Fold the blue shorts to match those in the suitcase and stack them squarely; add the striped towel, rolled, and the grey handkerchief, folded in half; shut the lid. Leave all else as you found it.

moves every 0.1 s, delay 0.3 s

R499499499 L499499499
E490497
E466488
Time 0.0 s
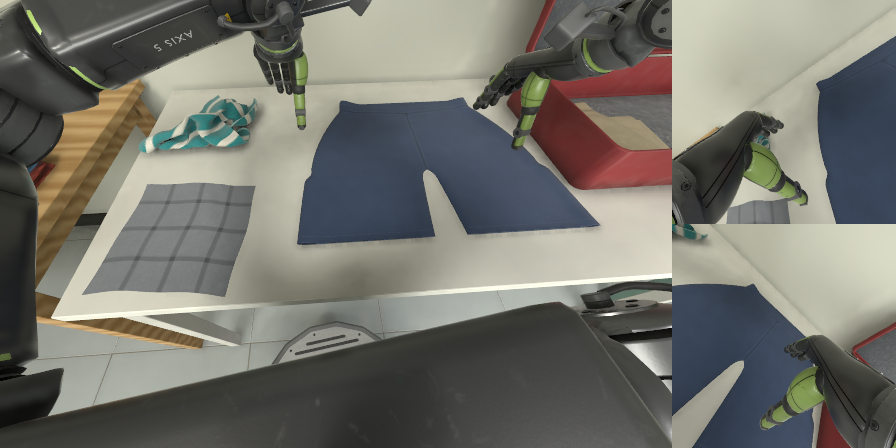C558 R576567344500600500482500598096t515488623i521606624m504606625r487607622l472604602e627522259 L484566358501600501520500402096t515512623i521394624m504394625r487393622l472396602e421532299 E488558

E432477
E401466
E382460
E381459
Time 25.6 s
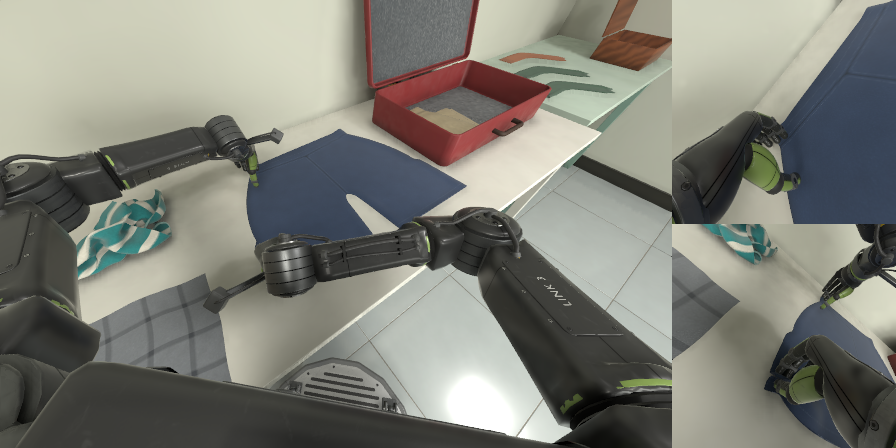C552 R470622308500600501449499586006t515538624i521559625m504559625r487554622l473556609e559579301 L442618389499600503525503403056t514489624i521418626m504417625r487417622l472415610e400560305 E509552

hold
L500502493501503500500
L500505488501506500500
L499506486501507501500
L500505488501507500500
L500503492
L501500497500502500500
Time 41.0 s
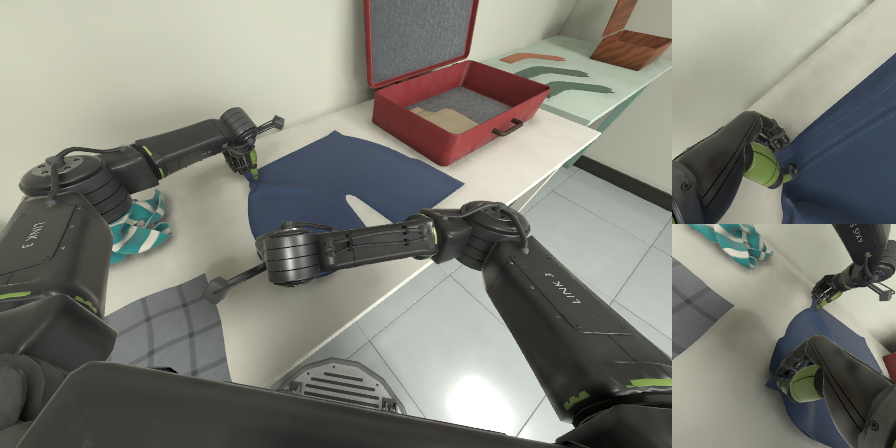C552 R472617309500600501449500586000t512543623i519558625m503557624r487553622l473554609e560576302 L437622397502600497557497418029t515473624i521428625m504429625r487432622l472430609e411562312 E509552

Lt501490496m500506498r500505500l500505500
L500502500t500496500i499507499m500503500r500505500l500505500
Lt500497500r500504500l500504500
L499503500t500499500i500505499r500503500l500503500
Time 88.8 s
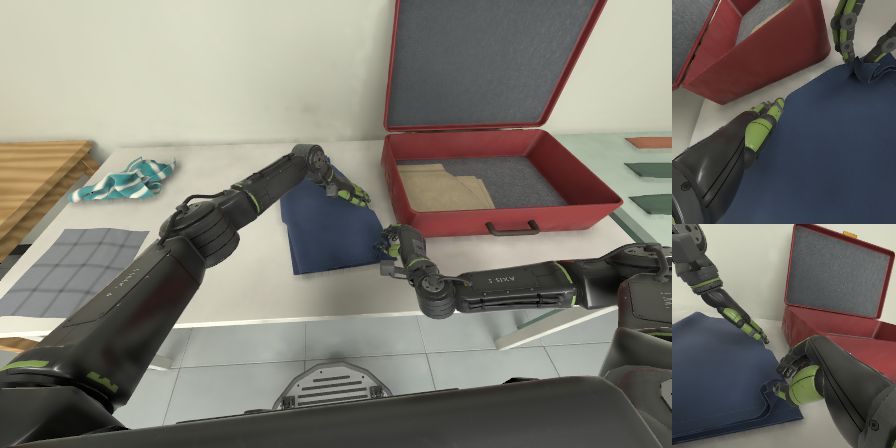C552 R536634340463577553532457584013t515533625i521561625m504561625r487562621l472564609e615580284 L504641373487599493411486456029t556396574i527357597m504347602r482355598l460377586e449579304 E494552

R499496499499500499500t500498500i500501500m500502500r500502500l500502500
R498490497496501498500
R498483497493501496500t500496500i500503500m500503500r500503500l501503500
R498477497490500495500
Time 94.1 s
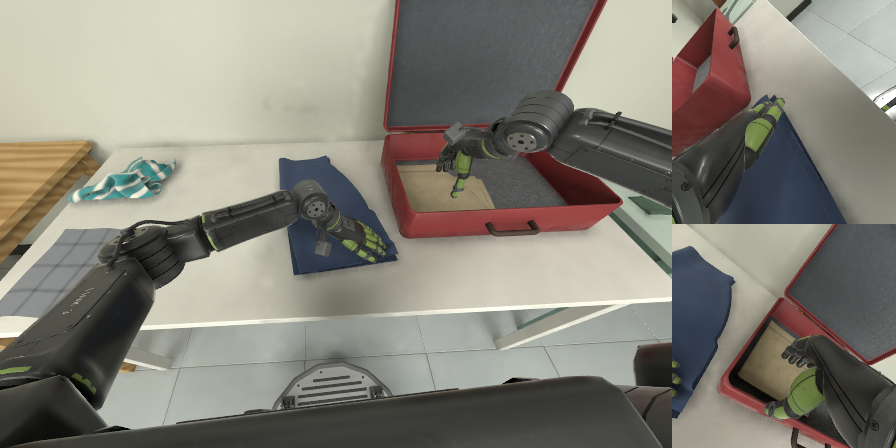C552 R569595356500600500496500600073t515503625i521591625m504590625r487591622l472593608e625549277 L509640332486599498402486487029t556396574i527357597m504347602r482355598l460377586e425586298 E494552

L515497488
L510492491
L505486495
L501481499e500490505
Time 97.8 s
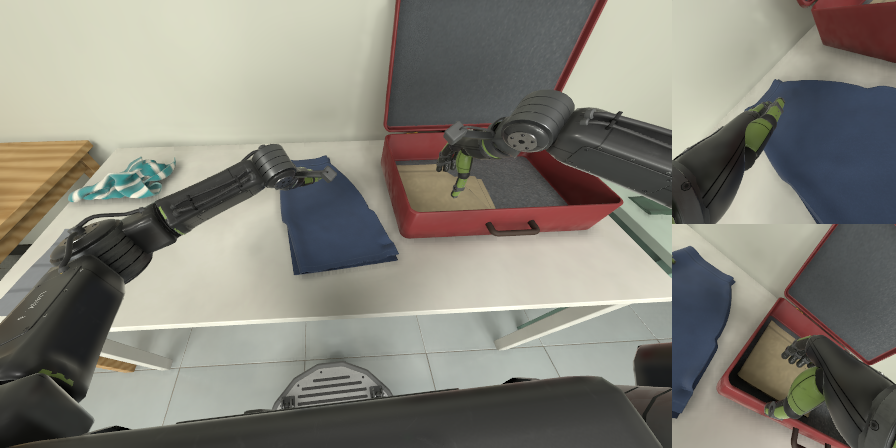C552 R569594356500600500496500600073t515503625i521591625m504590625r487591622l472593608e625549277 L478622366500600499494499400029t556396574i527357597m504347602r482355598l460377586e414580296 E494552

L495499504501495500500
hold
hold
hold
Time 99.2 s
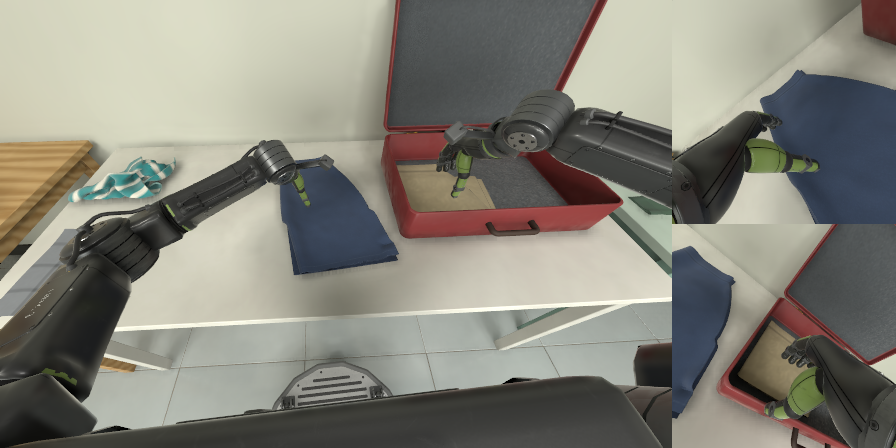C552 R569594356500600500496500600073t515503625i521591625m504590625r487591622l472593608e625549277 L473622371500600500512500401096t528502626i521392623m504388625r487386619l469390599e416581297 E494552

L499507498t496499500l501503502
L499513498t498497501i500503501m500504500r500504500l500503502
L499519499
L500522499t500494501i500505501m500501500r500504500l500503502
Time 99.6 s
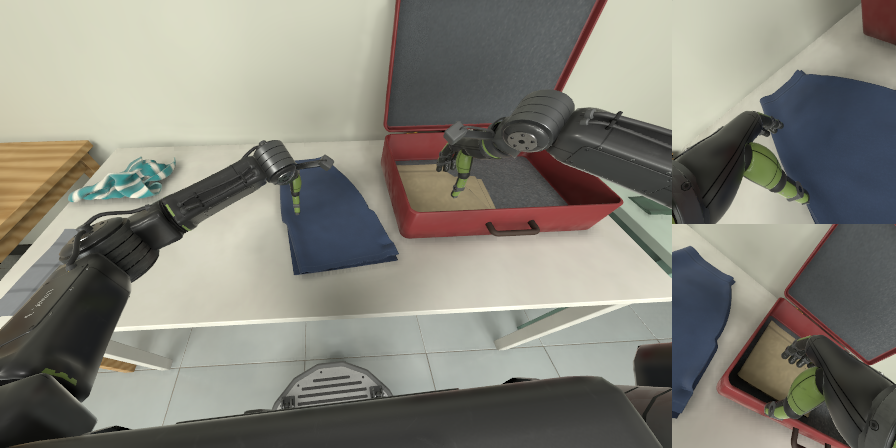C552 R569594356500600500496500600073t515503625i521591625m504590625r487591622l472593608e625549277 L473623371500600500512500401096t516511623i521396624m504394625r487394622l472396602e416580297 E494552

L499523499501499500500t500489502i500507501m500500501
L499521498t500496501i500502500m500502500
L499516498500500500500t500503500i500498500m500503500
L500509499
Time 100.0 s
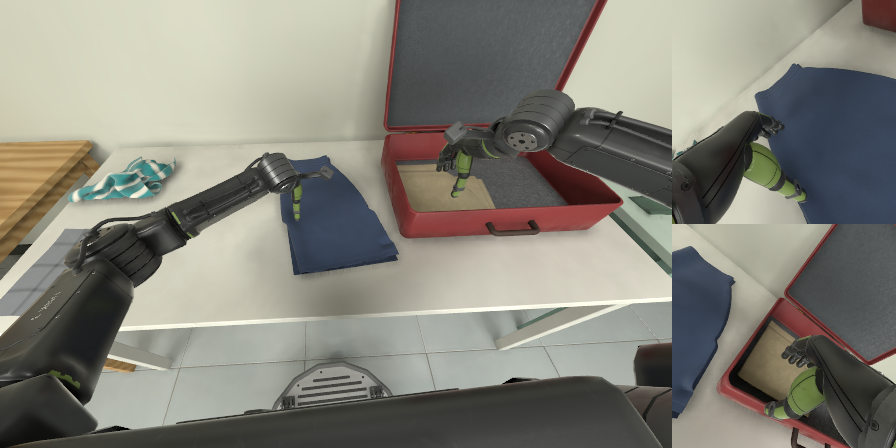C552 R569594356500600500496500600073t515503625i521591625m504590625r487591622l472593608e625549277 L473631371500600500512500401092t515506625i521400626m504397625r488398622l472399604e417585296 E494552

L500503499
L500500499
hold
hold
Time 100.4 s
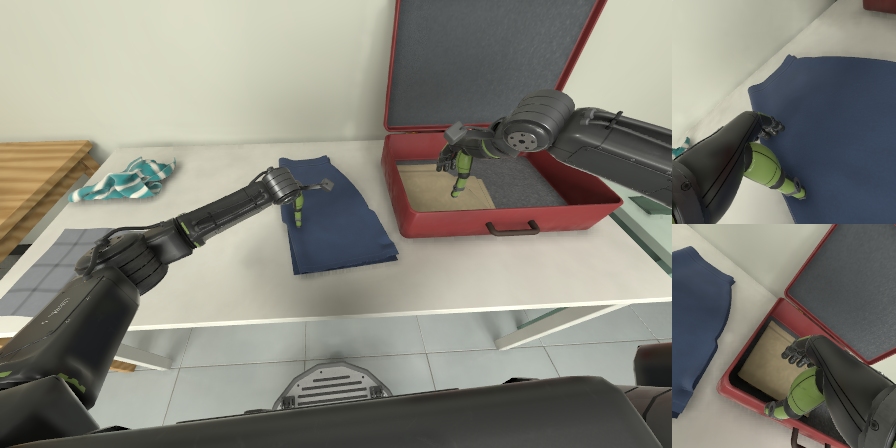C552 R569594356500600500496500600073t515503625i521591625m504590625r487591622l472593608e625549277 L473638371500600500513500401091t515506625i521400626m504399625r488399622l472400605e418587295 E494552

L499499499
L499501499
L499503499
L499503499
L499502499t500497501i500501500m500501500r500505500l501504502
L500503499t500492502i500504501m500503500
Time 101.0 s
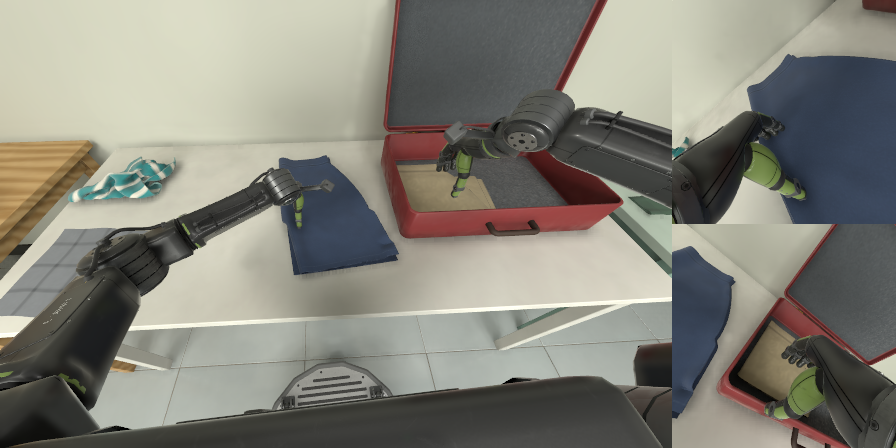C552 R569594356500600500496500600073t515503625i521591625m504590625r487591622l472593608e625549277 L473639371500600500513500401092t515507625i521400626m504400625r488399622l472400605e418588295 E494552

L500503499t500487502i500506501m500504500r500504500
L499503499i500506501
L499504499
Lt500496500i500502500r500502500l500501501
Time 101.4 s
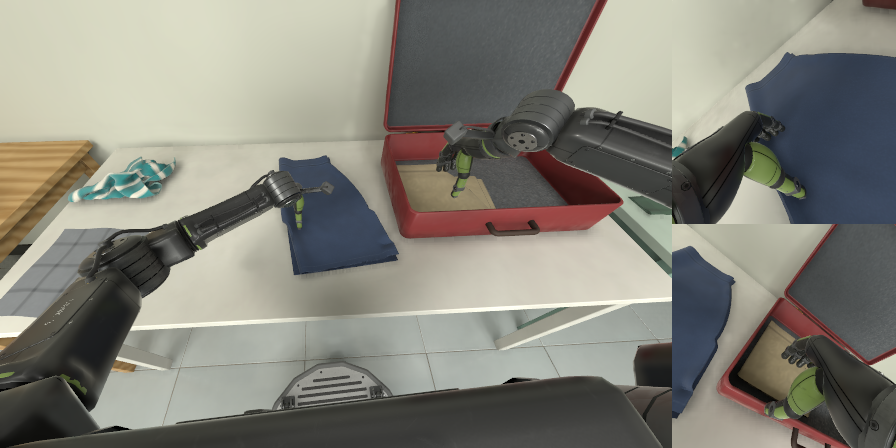C552 R569594356500600500496500600073t515503625i521591625m504590625r487591622l472593608e625549277 L473640371500600501513501401086t515503626i521402626m504401625r488404622l472403606e418588295 E494552

Lt500499500i500501500
Lt500501500i500499500
Lt500502499m500501500r500501500l500501500
Lt501502499i500499499
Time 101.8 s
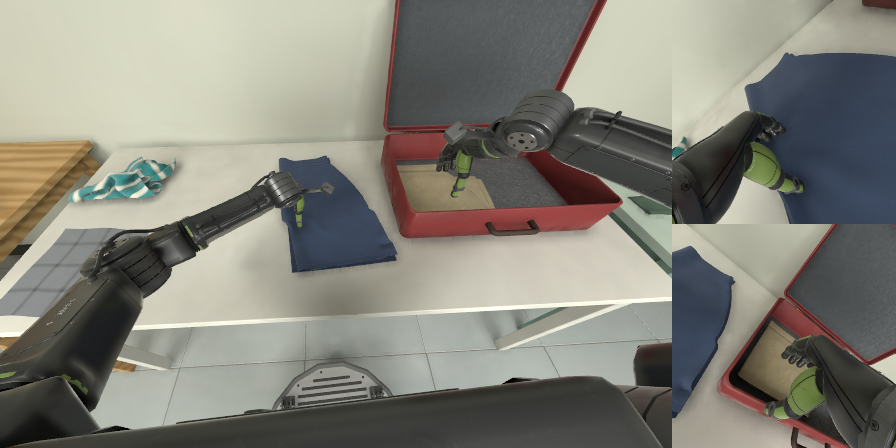C552 R569594357500600500496500600073t515503625i521591625m504590625r487591622l472593608e625549278 L473640371500600501513501401081t515499626i521405626m504402625r488406622l473405607e419589295 E494552

Lt501503499i500498499
L498503498r500501500
L496503497i500499500r500502500l500501501
L494502497t500501500
L493502498
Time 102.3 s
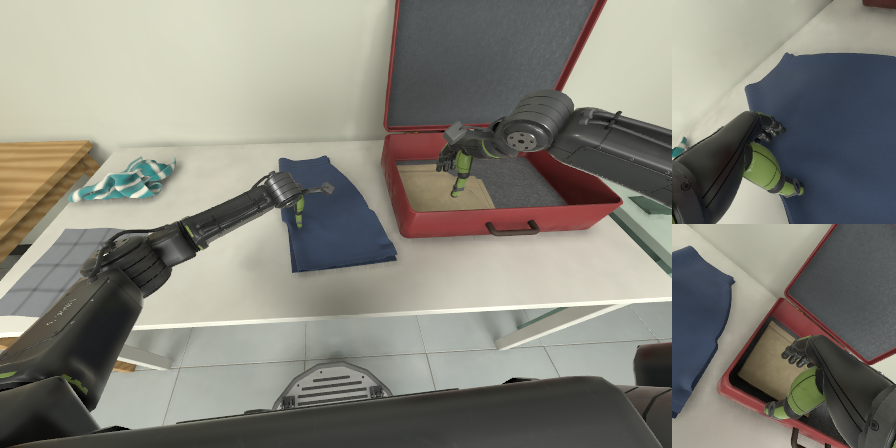C552 R569594357500600500496500600073t515503625i521591625m504590625r487591622l472593608e625549277 L473640371500600501513501401083t515502625i521404626m504402625r488406622l473406607e419589295 E494552

L493503498
L493503497
L492502497t499500500
L492503498
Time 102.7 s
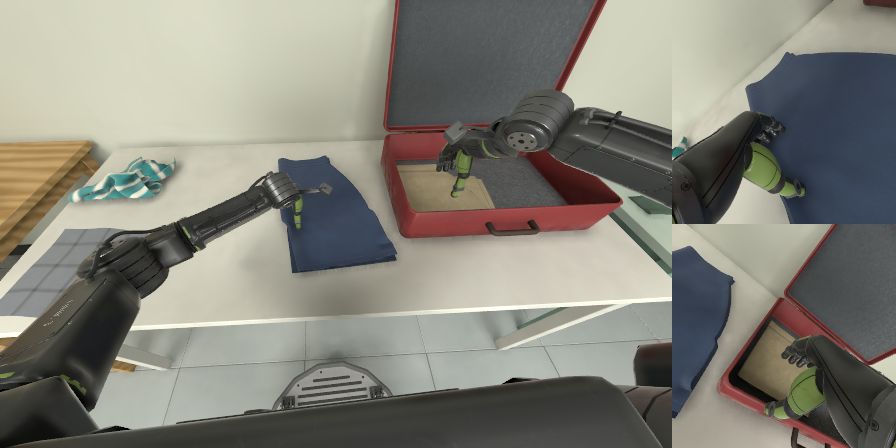C552 R569594356500600500496500600073t515503625i521591625m504590625r487591622l472593608e625549277 L472640371500600501513501401085t516503625i521403626m504402625r488408622l472407608e417589294 E494552

L494503498
hold
L496503498
hold
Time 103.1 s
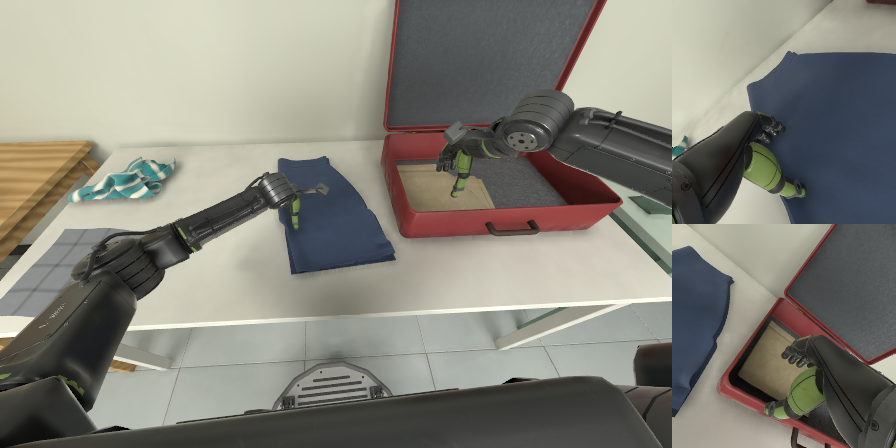C552 R569594356500600500496500600073t515503625i521591625m504590625r487591622l472593608e625549277 L470640371500600501513501401086t516504625i521403626m505402625r488408622l473407608e416589293 E494552

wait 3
L496503498
L494502498
L493502498
L492503498
L492502497
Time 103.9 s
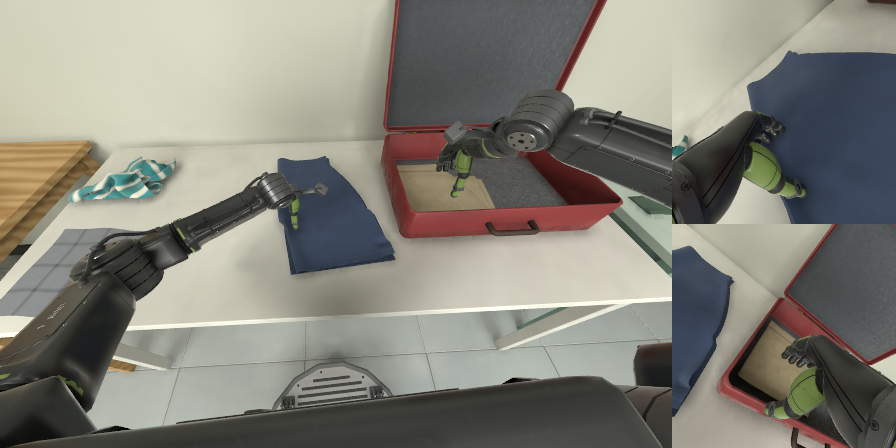C552 R569594357500600500496500600073t515503625i521591625m504590625r487591622l472593608e625549277 L469640371500600501513501401086t516504625i521403626m505402625r488408622l473407608e415589293 E494552

L492502497
L493502498
hold
L496502498
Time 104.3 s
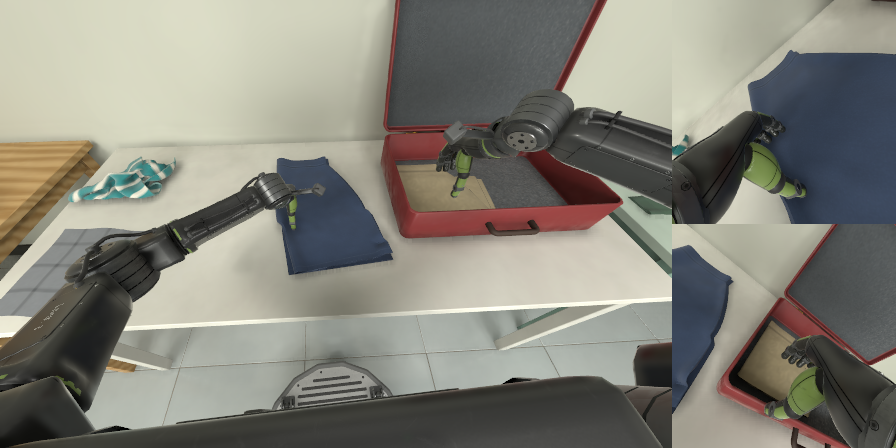C552 R569594356500600500496500600073t515503625i521591625m504590625r487591622l472593608e625549277 L467640370500600501513501401086t516504625i521403626m505402625r488408622l473407608e414589292 E494552

hold
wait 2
R490499500500499500500t500499500m500501500
R480499501500497500500t500498500i500502500m500503500r500502500l500502499
R469500503500495500500
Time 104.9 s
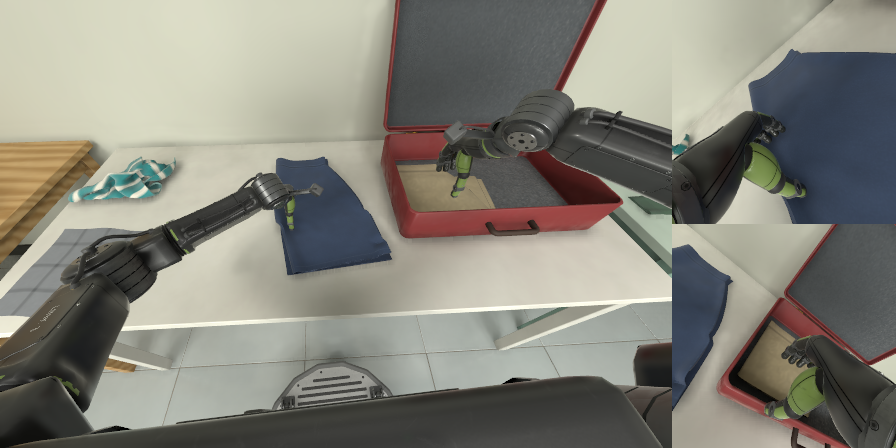C552 R569594356500600500496500600073t515503625i521591625m504590625r487591622l472593608e625549277 L467640370500600501513501401086t516504625i521403626m505402625r488408622l473407608e413589292 E494552

R461502505500494500500t500497500i500503500m500503500r500503500l500503499e484496524
R458504507500494500500
R458505508501493500500t500496500i499504500m500503500r500504500l499505498
R459508509500492500500l500503499
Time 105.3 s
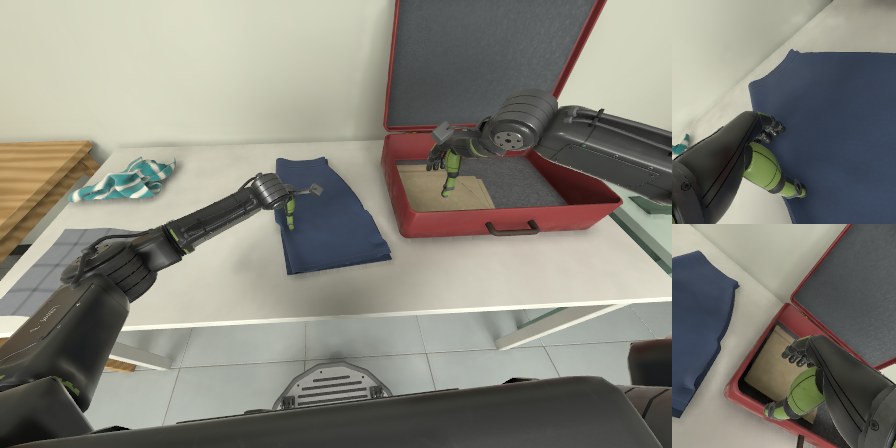C552 R559595358500600500490500600077t515501625i521593625m504593625r487593622l473593608e620548285 L467640370500600501513501401086t516504625i521403626m505402625r488408622l473407608e413589292 E494552

R461510512500492500500t500496500i500504500m500504500r500504500l500503498
R465514516500491500500l500502499
R470519519501490501500t501497500i500503500m500503500r500503500l500503499
R477525520500491502500m500502500l500501500e481511516
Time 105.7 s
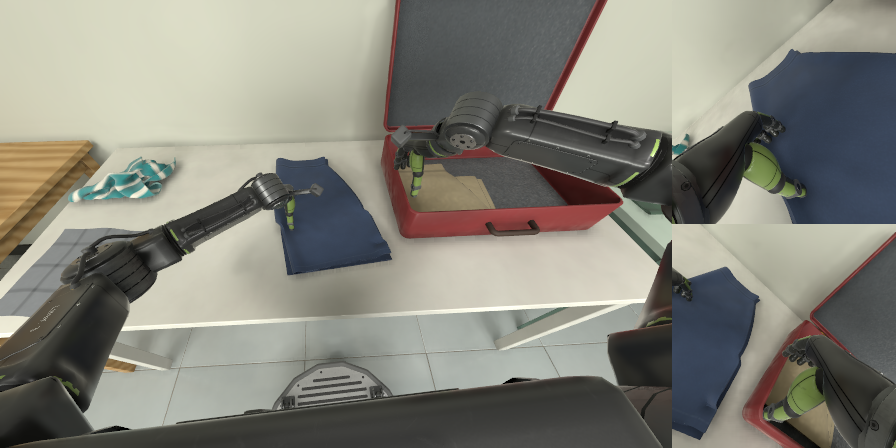C552 R542598362500600500480500598085t514497625i521597625m504596625r487597622l472598606e610549297 L467640370500600501513501401086t516504625i521403626m505402625r488408622l473407608e413589292 E494552

R483529521500492502500t500498500i500502500m500503500r500502500l500501499e482511513
R487533520500492502500m500502500
R490536516500493503500i500501500m500502500r500502500l500502499
R494539511500494503500
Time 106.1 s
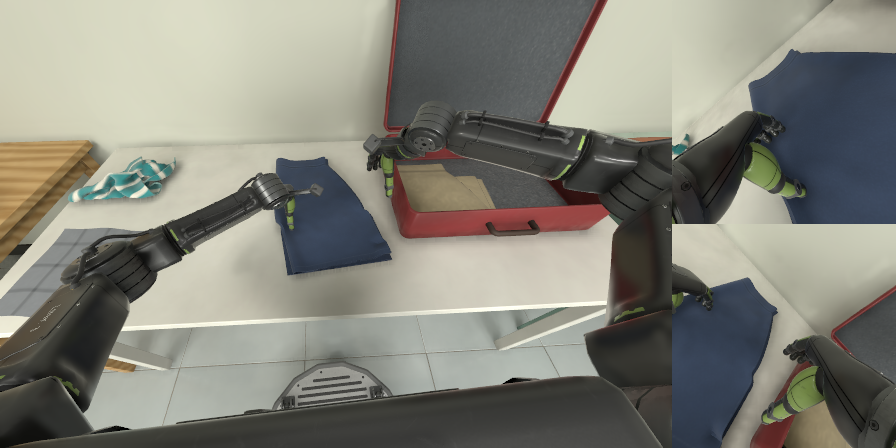C552 R531606370499600499468501595092t515493625i521601625m504600625r487600622l472600605e603552303 L467640370500600501513501401086t516504625i521403626m505402625r488408622l473407608e414589292 E494552

R498539505499496503500
R500532501499498503500
R500522500
R500511500500500501500
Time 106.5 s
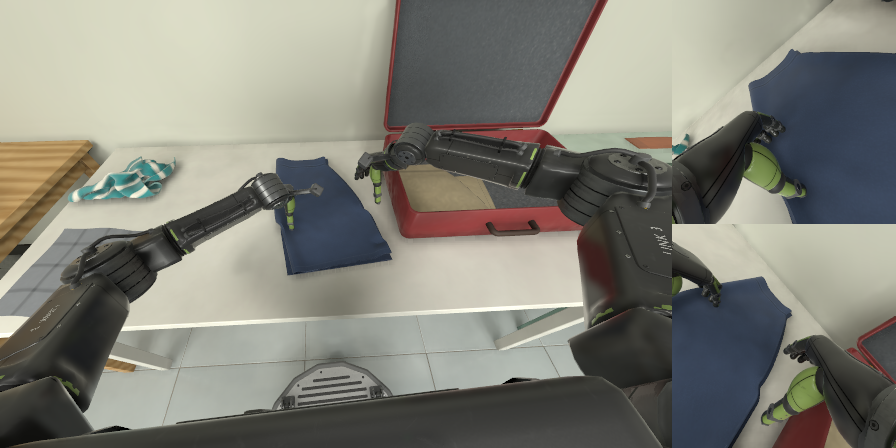C552 R526622377496600498457500590095t515492624i521602625m504602625r487602622l472602604e597560307 L467640370500600501513501401086t516504625i521403626m505402625r488408622l473407608e414589292 E494552

R500503499500500501500
hold
hold
R497500499501501499500
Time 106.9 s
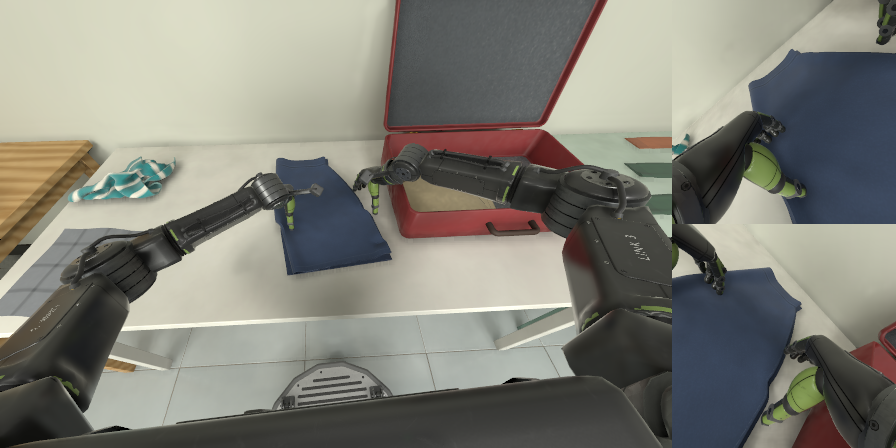C552 R526633378493600496455500590095t515492624i521602625m504602625r487603622l472602604e595566307 L467640370500600501513501401086t516504625i521403626m505402625r488408622l473407608e413589292 E494552

R495502499501501498500t500502500i500499500r501499500l500499500
R492505498502501496500t500501500m500499500
R491507498503502495500t500501500r500499500e490500505
R493509498503502496500t500499500l500498501
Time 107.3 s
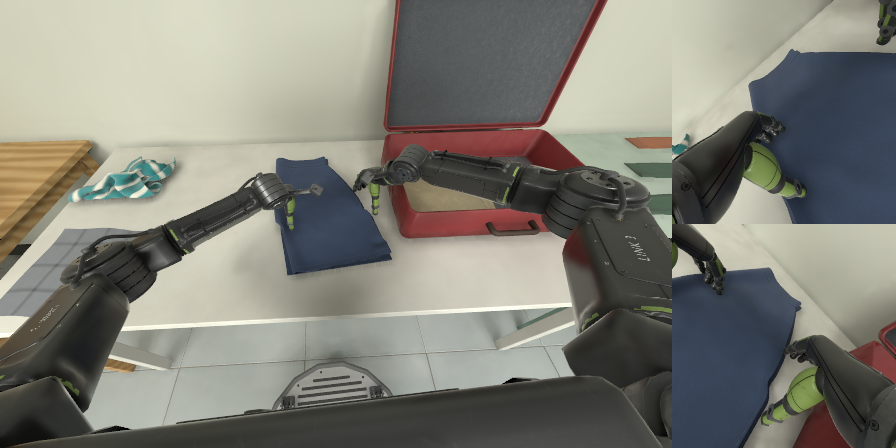C552 R525633378493600497456500590095t515492624i521602625m504602625r487603622l472602604e595566307 L467640370500600501513501401086t516504625i521403626m505402625r488408622l473407608e413589292 E494552

R496509499502502497500
R499508498
R500506499
hold
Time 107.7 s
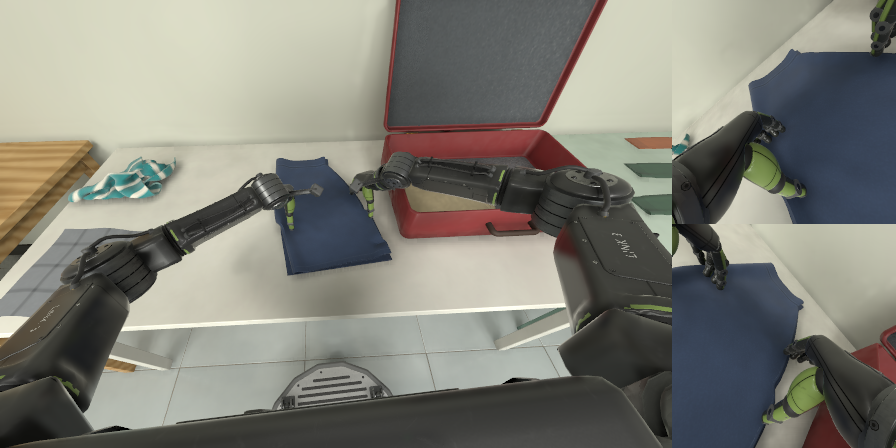C552 R523637377499600501458499591094t515493624i521601625m504602625r487602622l472600604e591568309 L467640370500600501513501401086t516504625i521403626m505402625r488408622l473407608e414589292 E494552

hold
hold
hold
hold
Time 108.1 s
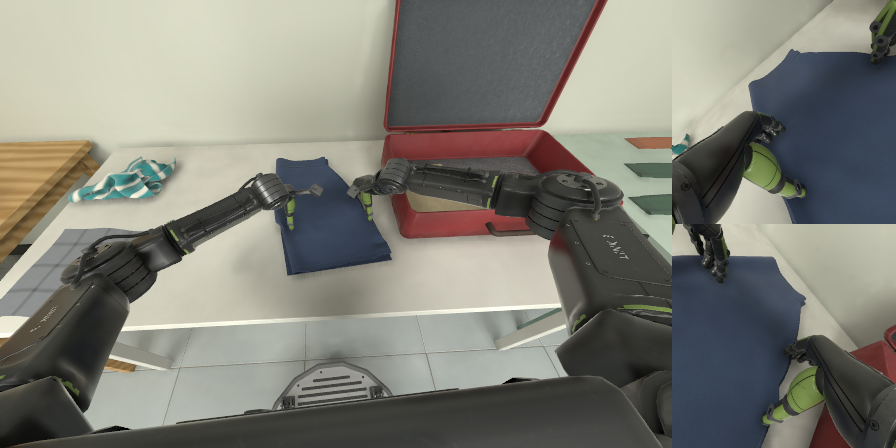C552 R523640377500600501459499591094t515492624i521601625m504601625r487602622l472599605e591569309 L467640370500600501513501401086t516504625i521403626m505402625r488408622l473407608e414589292 E494552

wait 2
L498503498
R499501499 L498504498
R499503499
R499504499 L497505498
R499504500
R500505499
R500505499 L497506499
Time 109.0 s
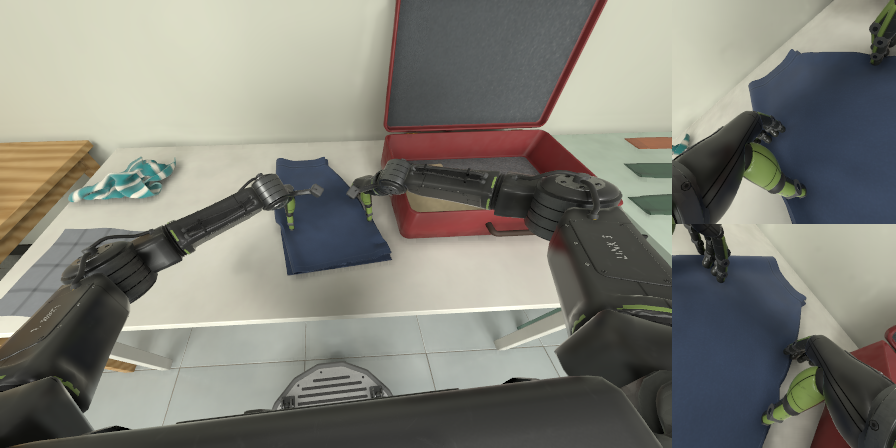C552 R523640378500600501459499591094t515492624i521601625m504601625r487602622l472599605e591569309 L467641370500600501513501401086t516504625i521403626m505402625r488408622l473407608e414589292 E494552

hold
Rt501502500
L498506498
R500506498
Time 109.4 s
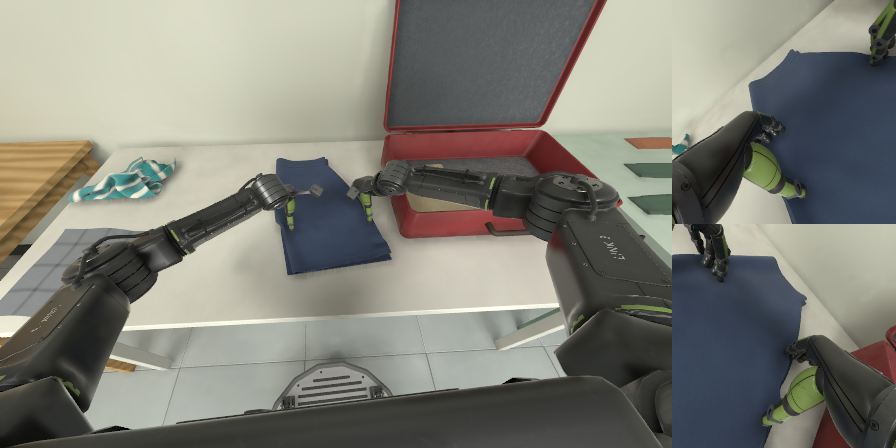C552 R523641378499600501459499591095t514491624i521601625m504601625r487602622l472599605e590570309 L467641371500600501513501401087t516505625i521403626m505403625r488408622l473407608e414589293 E494552

Rt501503501
L497506498
Rt501504502
hold
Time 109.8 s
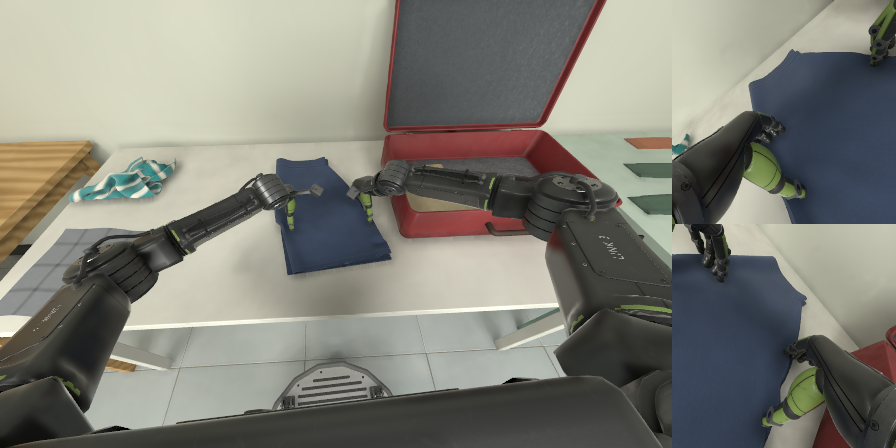C552 R523641378499600501459498591095t514491624i521601625m504601625r487602622l472599605e590570309 L467641371500600501513501401087t516505625i521403626m504403625r488408622l473407608e414589293 E494552

Rt501508502i500497501m500499500r500494500l500498501 Ll500499500
R500505499t501517503i500492502m500496501 Lt499499500r500497500l500497499
Rt501527502i500487502m500493500 Li500499500m500500501r500494500l500495498
Rt501532501i500484502m500492500 Lr500494500l500495498
Rt502535498i500483501m500492500r500499500l500499501 Lt499495501i500501500m499503500r500503500l500502501
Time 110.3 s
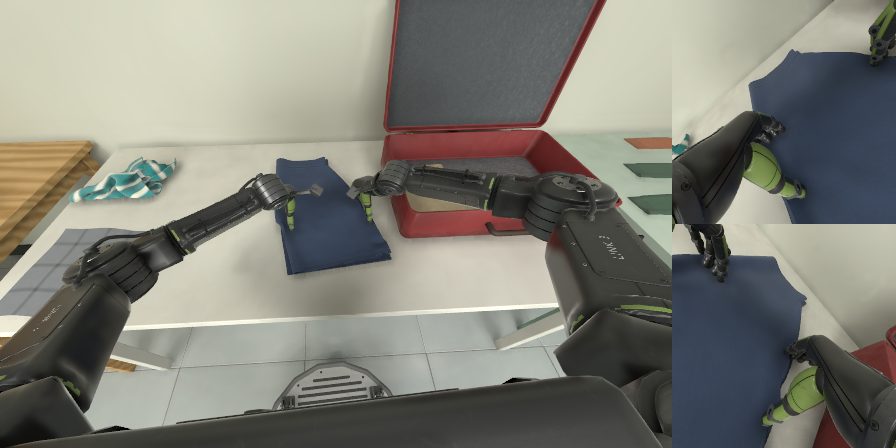C552 R523641378499600501459499591093t514492624i521601626m504601625r487598622l472597606e590570310 L467641371500600501513501401087t516505625i521403626m504403625r488408622l473407608e414589293 E494552

R501507498t502527497i500486500m500494500r500497500l500497502 Lt499483502i499508501m499506500
R501507499t501513497i500492499m500495500r500494500l500494502 Lt500472501i499514501m499509500
R502506499t501507497i500486497m500487499r500483500l500484502 Lt500469500i499514501m500509500
R502505498t500500498i500489498m500490499r500487500l500488502 Lt502467496i500516500m500509500r500502500l500502501
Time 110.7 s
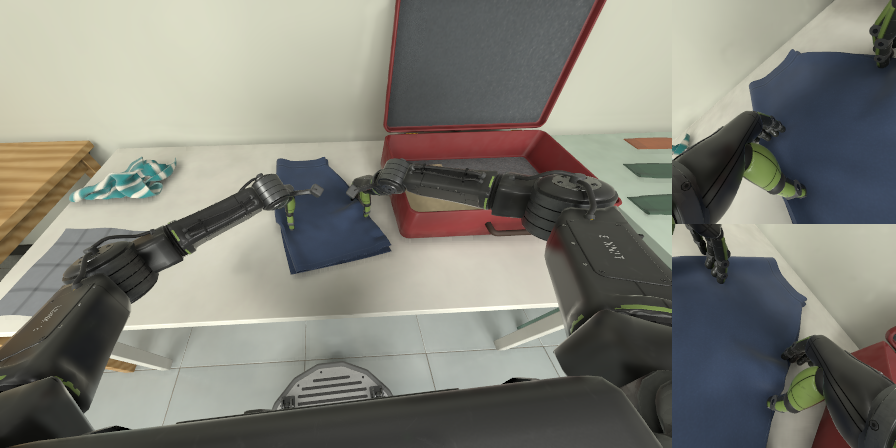C552 R522640379499600501459499591059t515516626i521588627m504592626r487596622l472597606e590569310 L467641371500600502513502401086t516504625i521403626m505403625r488404622l472403606e414589293 E494552

Rt499488502i500500499m500499500r500498500l500499500 Lt502478496i500511499m500507500r500504500l500504501
Rt499474502i499513500m500512500r500511500l501509499 L497506498t501485495i500515497m500514499r500512500l500512501
Rt499471501i499516500m500514500r500513500l501510498 Lt500498498m500513499r500517500l500517501
Rt500473500i499514500 Lt499503500i500509499m500511500r500516500l500515500
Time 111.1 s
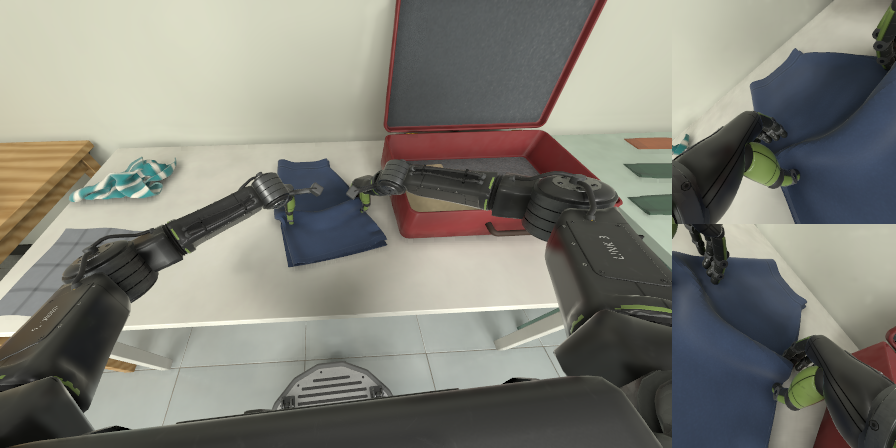C552 R522641378499600502459498591033t516531623i522578625m504580625r487581622l472582609e590570309 L467640371501600501512501401050t515479626i521416627m504412625r488409622l472407608e414589293 E494552

Rt500479498i500509499 L499505497t499506502r500511500l500510500
Rt500485498l500501500 Lt499506502r500506500
Lt499505501i500501500m500503500r500504500l500503500
R501504498t500507501i500497500m500498500r500495500l500498501 L499506496t499506501i500499500m500501500r500501500l500500501
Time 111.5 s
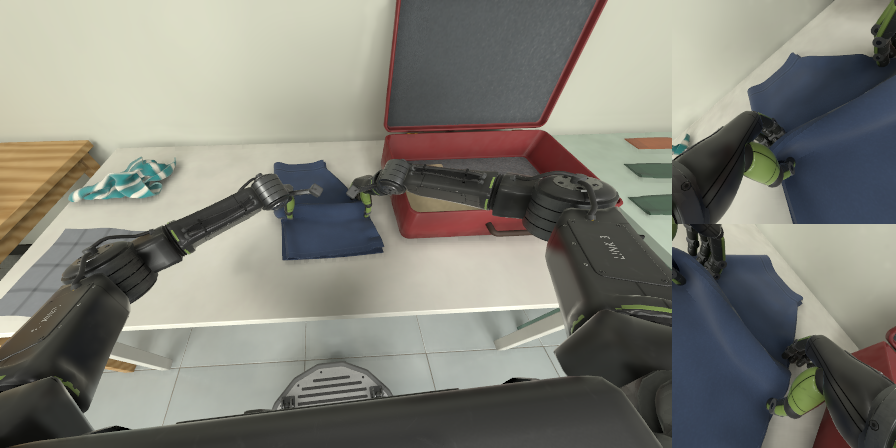C552 R523640378499600501459499591077t515502625i521594626m504593625r487594622l473592608e590570309 L467641371500600502513502401026t517468622i521428625m504427624r488428622l472427609e414589292 E494552

Rt500526502i500488501m500494500 Lt499514502i500492501m500493501r499491501l500494501
R501505498t501541499i500481501m500490500 Lt499522502i500484501m500484501r500483500l500481499
Rt502541496i499480500m500490499r500497500l500498501 Lt499523501i500482500m500483500r500480499l500480498
Rt502526495m500491499r500493500l500493501 Lt499521500i500485500m499485500r500487499l500486498
